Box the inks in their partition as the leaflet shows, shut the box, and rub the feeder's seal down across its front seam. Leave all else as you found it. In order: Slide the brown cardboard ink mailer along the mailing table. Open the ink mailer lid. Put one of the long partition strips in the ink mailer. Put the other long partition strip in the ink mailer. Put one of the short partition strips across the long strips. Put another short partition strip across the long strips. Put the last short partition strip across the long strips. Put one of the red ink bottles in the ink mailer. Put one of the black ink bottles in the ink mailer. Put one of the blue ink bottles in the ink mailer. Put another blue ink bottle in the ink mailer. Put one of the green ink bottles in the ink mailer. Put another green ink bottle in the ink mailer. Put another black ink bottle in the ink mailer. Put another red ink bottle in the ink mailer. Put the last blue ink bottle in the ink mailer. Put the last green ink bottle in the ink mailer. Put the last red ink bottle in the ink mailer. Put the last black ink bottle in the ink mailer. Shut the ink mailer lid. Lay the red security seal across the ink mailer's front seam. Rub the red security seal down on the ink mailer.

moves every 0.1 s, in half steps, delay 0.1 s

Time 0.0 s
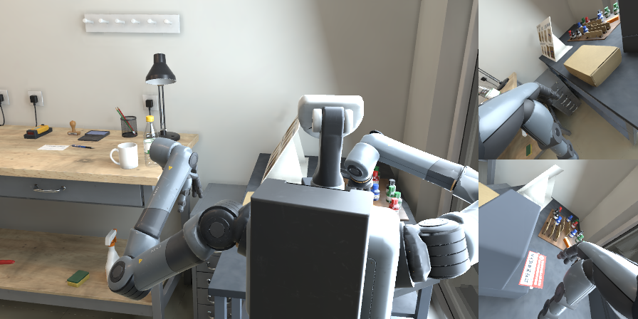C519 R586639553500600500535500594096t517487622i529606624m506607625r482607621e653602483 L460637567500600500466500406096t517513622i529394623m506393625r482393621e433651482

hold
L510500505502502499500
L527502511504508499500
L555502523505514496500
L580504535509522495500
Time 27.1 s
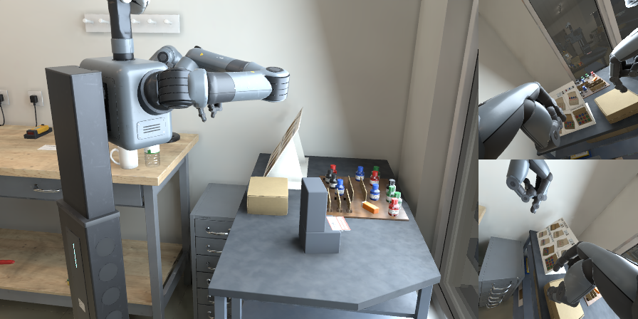C519 R471590652504599512575489566018t517523624i526570625m506544575r487540567e524548578 L466578699528596491404528496000t523456581i524452624m506456575r487460567e361594687

B500500500
hold
hold
R477516495498498513500
R448532491498496530500
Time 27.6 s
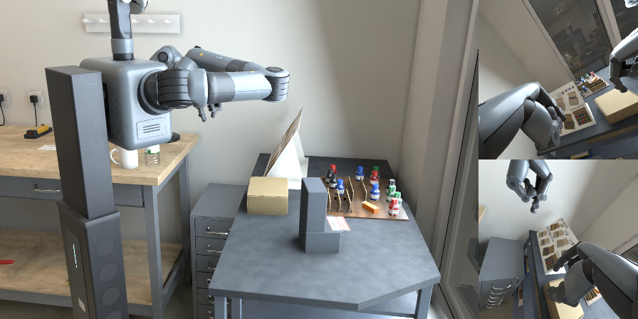C519 R468592651497599511575495566018t517523624i526570625m506544575r487540567e524549578 L466578699528596491404528496000t523456581i524452624m506456575r487460567e361594687

R416544485496494548500
R393546481493496564500
R383536480494500574500
R383522482493506577500e479600482
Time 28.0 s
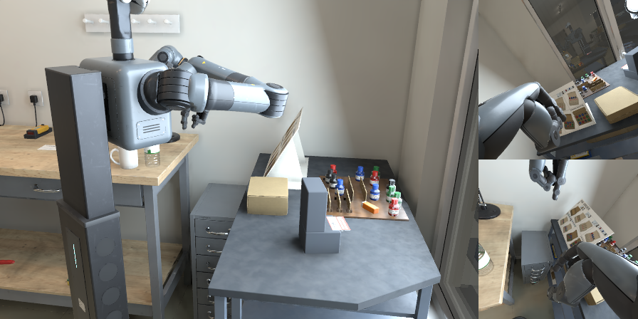C519 R447600648458590508569527567018t517523624i526570625m506544575r487540567e522565577 L466578699528596491404528496000t523456581i524452624m506456575r487460567e361594687

R390506484491510575500e471598483
R399490489491514575500
R409478496488518574500
R422470500486522573500
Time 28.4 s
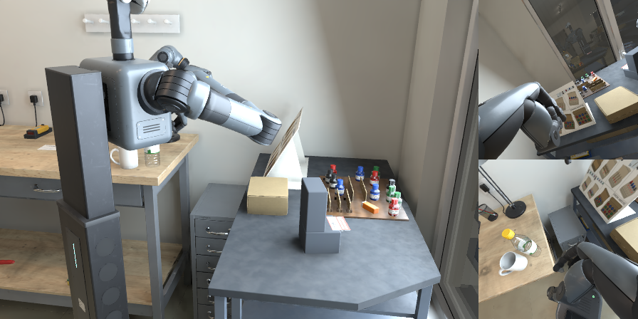C519 R421596646414549510546569555018t517523624i526570625m506544575r487540567e515584573 L466578699528596491404528496000t523456581i524452624m506456575r487460567e361594687

R435462508485524571500
R445456513482526570500
R458454519482526568500e443572476
R469452526480528569500
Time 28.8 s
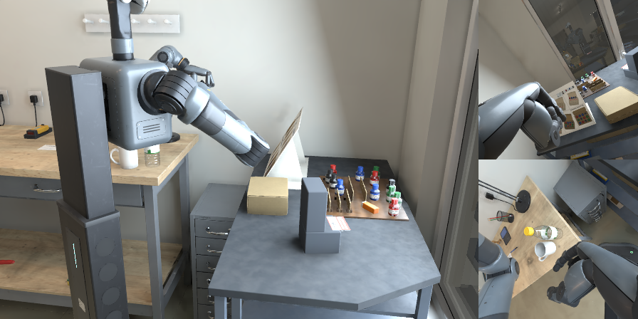C519 R409586650403503524512592538018t517523624i526570625m506544575r487540567e505600569 L466578699528596491404528496000t523456581i524452624m506456575r487460567e361594687

R479452531477528567500
R491454535477528566500
R503458539477530566500
R513460542475530566500
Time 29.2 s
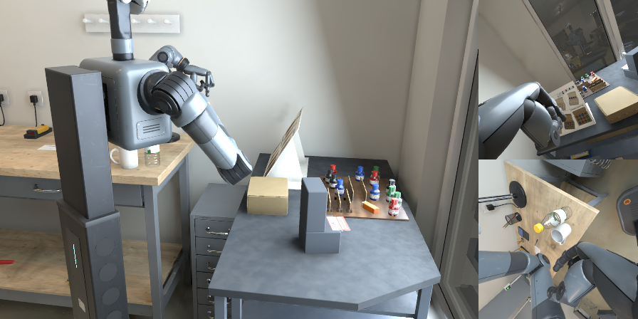C519 R409574659420464548472593522018t517523624i526570625m506544575r487540567e492611564 L466578699528596491404528496000t523456581i524452624m506456575r487460567e361594687

R522468545474528564500e431540480
R531472546474528564500e435532483
R540480547472528565500e459518485
R545486550472528565500e481508490
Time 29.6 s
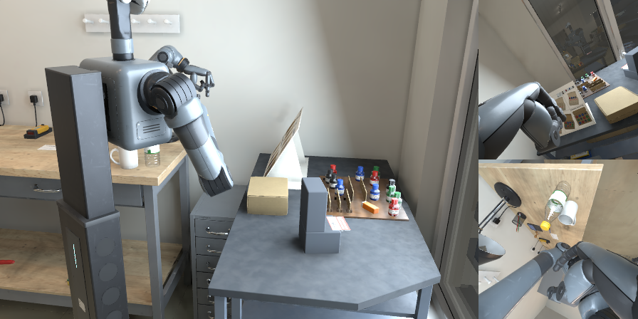C519 R416568669450447568438577515018t517523624i526570625m506544575r487540567e480617561 L466578699528596491404528496000t523456581i524452624m506456575r487460567e361594687

R553496549474528564500e481508490
R559502547475528566500e486506490
R562512544475528566500e497502492
R566520542477528566500e493504492
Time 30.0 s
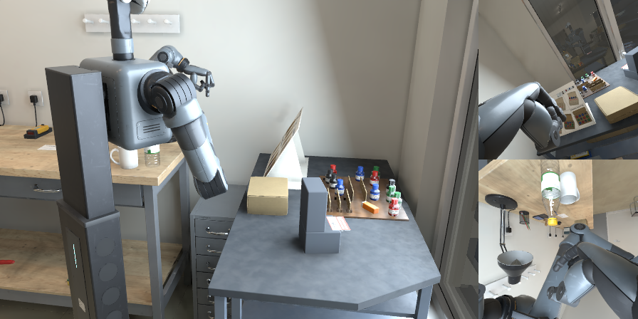C519 R430569680493448585412543519018t517523624i526570625m506544575r487540567e477618559 L466578699528596491404528496000t523456581i524452624m506456575r487460567e361594687

R569528539479528567500e487506492
R572534536479528567500
R575544531481528566500
R575552526484530567500
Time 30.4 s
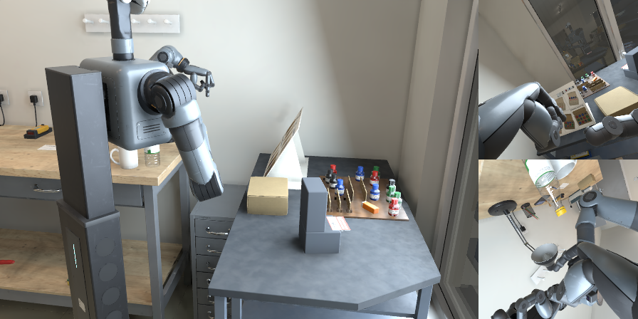C519 R447577688533469589406500535018t517523624i526570625m506544575r487540567e470621557 L466578699528596491404528496000t523456581i524452624m506456575r487460567e361594687

R573558521486530569500
R571566515486532569500e468504494
R573576508490534567500e518498496
R573582502492534567500e540494499
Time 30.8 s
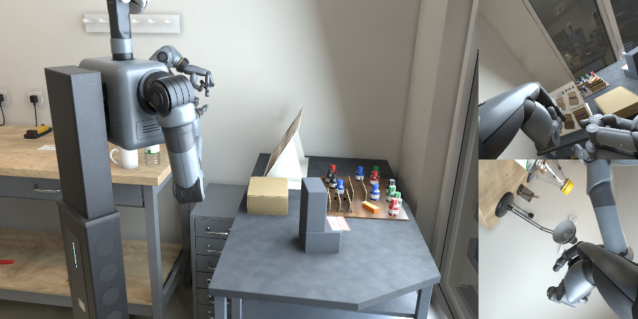C519 R466595691563507577432457560018t517523624i526570625m506544575r487540567e463622556 L466578699528596491404528496000t523456581i524452624m506456575r487460567e361594687

R570584494496536565500e539494501
R566590487497540565500e534492505
R561594480503542563500e518496504
R556596474505544562500e483504500
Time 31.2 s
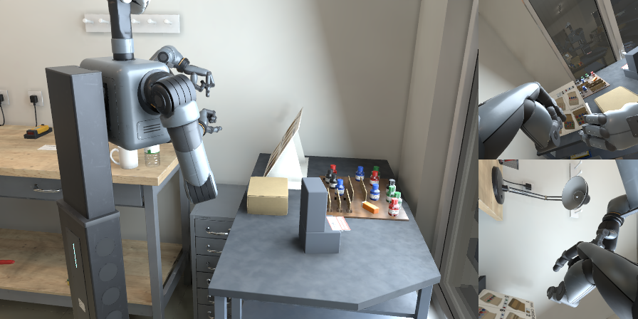C519 R481616687572540557479435573018t517523624i526570625m506544575r487540567e470621556 L466578699528596491404528496000t523456581i524452624m506456575r487460567e361594687

R552598462508548559500e450510497
R549600453511552555500
R542602445514554550500
R535600437517556547500
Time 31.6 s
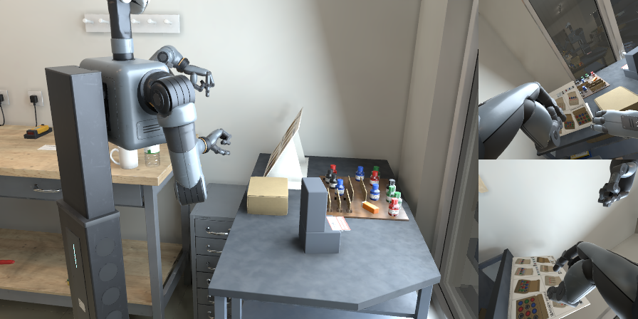C519 R491638676568565534534431563018t517523624i526570625m506544575r487540567e459623555 L466578699528596491404528496000t523456581i524452624m506456575r487460567e361594687

R530598428519560542500
R523594422521562535500
R514574431519552523500e476500504
R507552447514538514500e495500504
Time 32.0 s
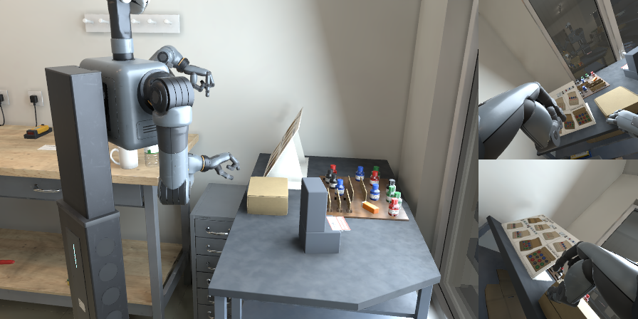C519 R495655661563575519567435535018t517523624i526570625m506544575r487540567e450623554 L466578699528596491404528496000t523456581i524452624m506456575r487460567e361594687

R504526471506522506500e498500505
hold
R500500500
hold
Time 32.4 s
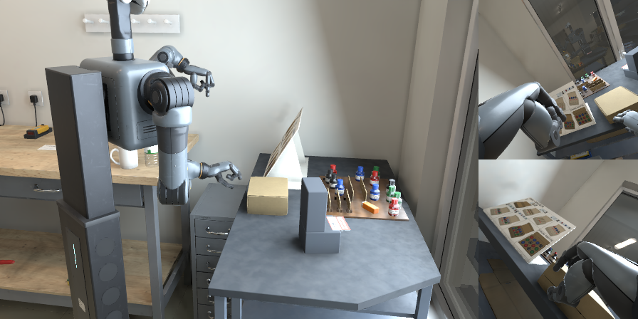C519 R495658657563576515572436526018t517523624i526570625m506544575r487540567e449623555 L466578699528596491404528496000t523456581i524452624m506456575r487460567e361595687

L502498499
L511486494498494505500
L521468488493486509500
R500500500 L539444478486476515500
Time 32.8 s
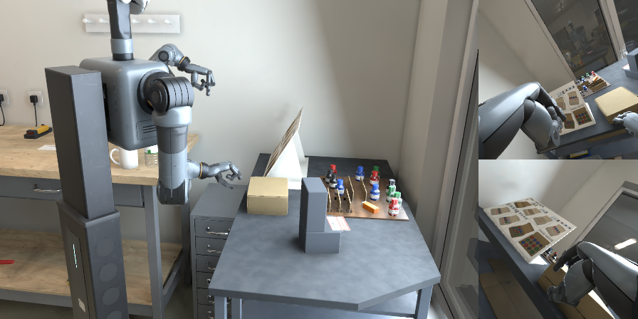C519 R495658657563576515572436526018t517523624i526570625m506544575r487540567e449623555 L468574697525596490404524490000t523456581i524452624m506456575r487460567e364592690

L551426471483468523500
L557418469483466525500
L555422470483466523500e604420537
L540440475487474517500
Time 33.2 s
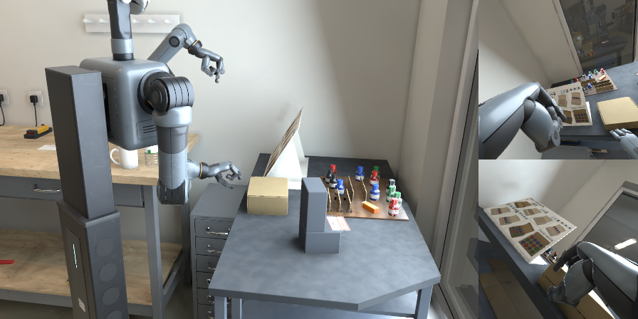C519 R495659657563576515572436526018t517523624i526570625m506544575r487540567e449623555 L479558691512598482407505464000t523456581i524452624m506456575r487460567e384575701

L527462482490482514500
L527500486490486519500e533456509
L537536485489486527500e532454508
L558574479484478540500e542446504
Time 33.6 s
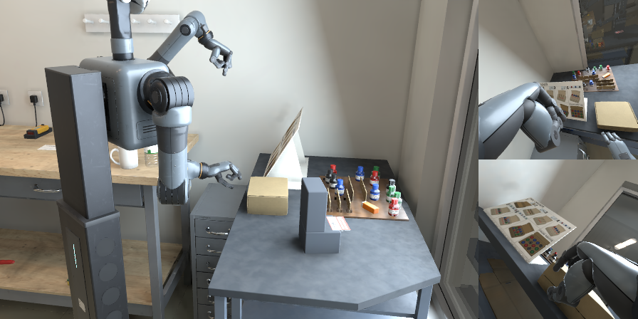C519 R495658657563576515572436526018t517523624i526570625m506544575r487540567e449623555 L485557688499597475413487453000t523456581i524452624m506456575r487460567e394564703

L574602476482466551500e570440494
L577616477486458550500e581452484
L574622480490456544500e585488470
L566626483492458532500e580520461
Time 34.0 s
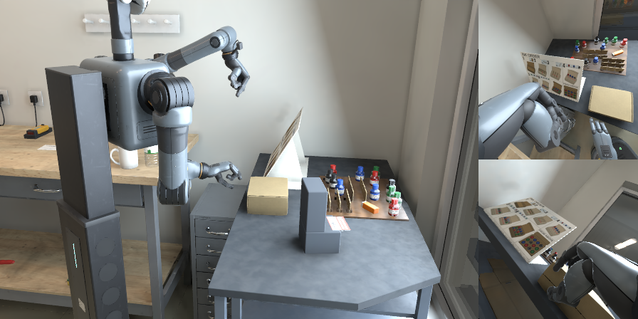C519 R495659657563576515572436526018t517523624i526570625m506544575r487540567e449623555 L500581684476588460441454434000t523456581i524452624m506456575r487460567e411556700

L559628481494458524500e572534457
L553630477493460517500
L550630474493464511500
L544634469491466505500
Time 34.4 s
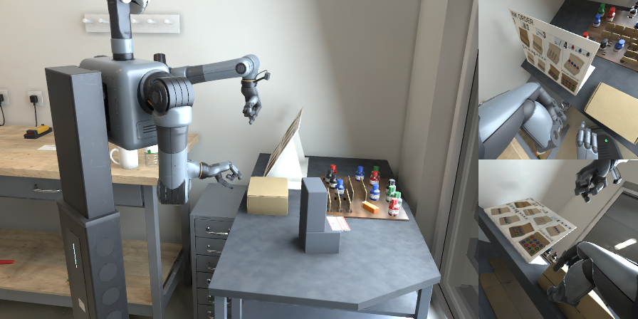C519 R495659657563576515572436526018t517523624i526570625m506544575r487540567e449623555 L513611679477582447472443423000t523456581i524452624m506456575r487460567e425564690

L537634466491468503500
L526634461489470500500
L521628457489472498500
L512606462489478498500
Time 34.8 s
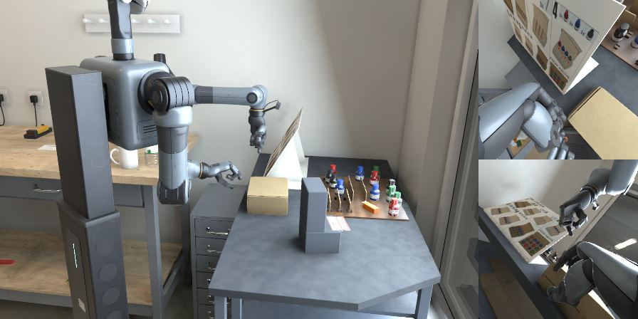C519 R495659657563576515572436526018t517523624i526570625m506544575r487540567e449623555 L519639671489577437490436424000t523456581i524452624m506456575r487460567e430576681

L506576470492484496500
L504540482
L502514493
hold
